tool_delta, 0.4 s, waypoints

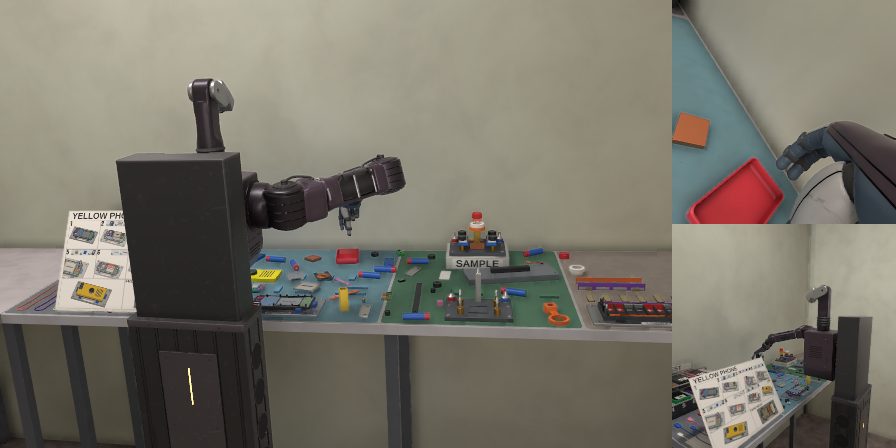R 2 563 2023, 0 100 0, -20 0 98, 54, tips 13 6 105, 20 73 105, 5 72 105, -8 33 55, -18 33 50. Base. Camera 669, -1 26 97, 100 5 0

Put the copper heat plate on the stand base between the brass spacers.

R500499499500500500501t500500499i500500500m500500500r500500500l500500500 B507502534
